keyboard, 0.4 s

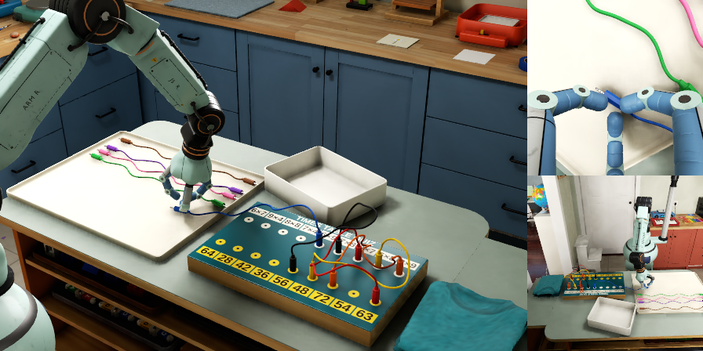R -202 842 1374, -27 95 15, 86 30 -40, 14, tips 0 -18 130, 12 7 129, -12 7 129. Base. Camera 1669, -1 49 87, 100 2 0

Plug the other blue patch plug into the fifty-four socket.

> a8 r1 w5 i3 q4 j9 z10 thumb 0 -6 5 index 11 7 8 middle -12 6 8
